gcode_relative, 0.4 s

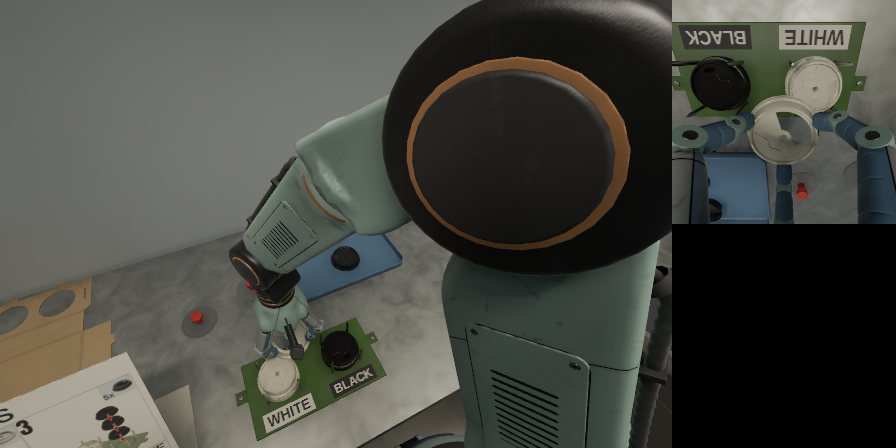R 325 151 110, 0 -1 -100, 51 86 -1, 66, tips 0 -41 146, 35 20 146, -35 21 147. Base. Camera 46 176 685, 64 -30 -71, -42 -91 0

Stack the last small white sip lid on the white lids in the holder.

G91 G1 X-33.4 Y38.6 Z-15.2 A-0.2 B0.1 C0.0 S51.3
M100 (index) -0.8 1.2 0.1
